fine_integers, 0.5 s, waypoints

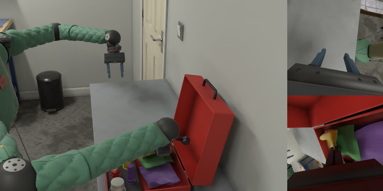R 766 -353 76, 0 61 -79, 0 -79 -61, 2. L 658 247 145, 0 -53 -85, -100 0 0, 59. Base. Camera 532 -1376 831, 15 88 -45, 99 -17 1
76581,-35269,7573,-24857,-34,34,250,65838,24696,14500,19080,-19038,5526,5875,0,0,0

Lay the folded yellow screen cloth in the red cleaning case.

76534,-36063,7104,-24593,-27,59,309,65834,24701,14485,19071,-19029,5533,5875,1,-6,0
